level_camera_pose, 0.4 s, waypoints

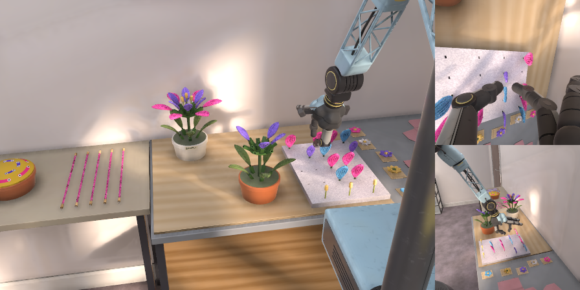R 309 734 1269, -13 91 39, -12 -41 91, 17, tips 0 -21 176, 30 123 159, 0 19 178, -30 124 157. Camera 864, -2 51 86, 100 3 0
R577683567487591539488459591017t500500500i500500500m500500500r500500500

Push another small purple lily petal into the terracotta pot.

R576699573487591539488459591017t500501500i500503497m500499500r500499501
